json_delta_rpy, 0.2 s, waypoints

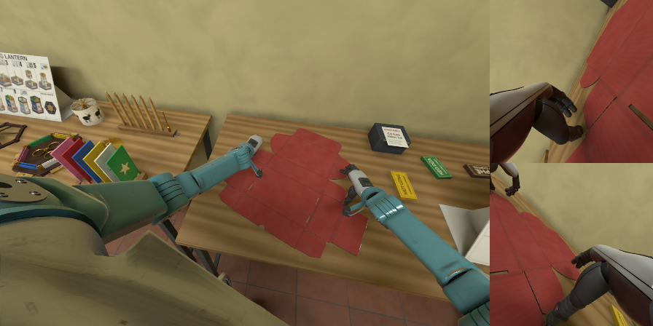R 643 -70 34, 33 16 -93, 83 41 37, 96, tips 15 -12 123, 21 106 124, 4 106 125. L 641 314 21, 36 32 -88, -93 4 -36, 28, tips 13 -27 123, 21 -70 125, 4 -69 125. Base. Head 30 50. Camera 111 39 648, 55 33 -77, 51 -86 0

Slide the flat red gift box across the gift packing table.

{"right": {"position": {"x": -0.2, "y": -1.2, "z": -2.2}, "rotation": {"roll": 0.0, "pitch": -0.1, "yaw": 0.2}, "thumb": {"thumb_x": 0.4, "thumb_y": 0.0, "thumb_z": 0.0}, "index": {"index_x": 0.0, "index_y": -0.1, "index_z": 0.0}, "middle": {"middle_x": 0.0, "middle_y": -0.1, "middle_z": 0.0}}, "left": {"position": {"x": -1.6, "y": 0.2, "z": -4.1}, "rotation": {"roll": 0.0, "pitch": 0.0, "yaw": 0.3}, "grip": 0.33, "thumb": {"thumb_x": 3.6, "thumb_y": 3.5, "thumb_z": 1.5}, "index": {"index_x": 0.0, "index_y": -0.1, "index_z": 0.0}, "middle": {"middle_x": 0.0, "middle_y": 0.4, "middle_z": 0.2}}}
